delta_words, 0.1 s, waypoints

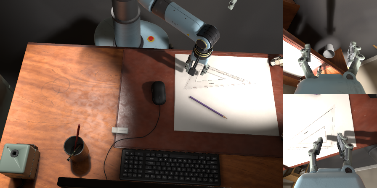R 213 1064 615, -1 100 2, -91 -2 42, 46. L 411 980 906, 0 100 0, 75 0 66, 104. Camera 1850, -1 90 43, 100 1 0

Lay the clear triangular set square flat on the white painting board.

R left 10 up 27 tipleft 1 open 3 L up 1 away 1 tipaway 0
